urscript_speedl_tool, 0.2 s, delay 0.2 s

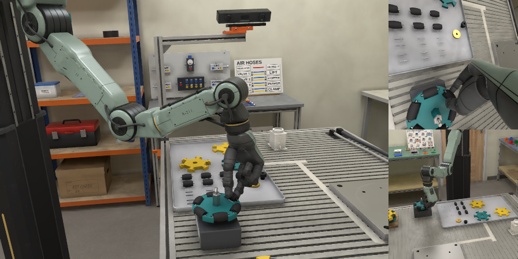R 88 415 753, -28 84 -47, 65 52 55, 7, tips 19 37 148, 22 73 150, 8 54 76, -14 52 67. Base. Camera 517, -1 30 95, 100 4 0

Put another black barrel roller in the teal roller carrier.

speedl(in_tool([0.003, 0.004, 0.003, 0.03, -0.13, 0.08]), a=5)
rq_move(255)
set_thumb([0.000, 0.000, 0.000])
set_index([0.000, 0.000, 0.000])
set_middle([0.000, 0.000, 0.000])
set_ring([0.000, 0.000, 0.000])
set_base([0.000, 0.000, 0.00])
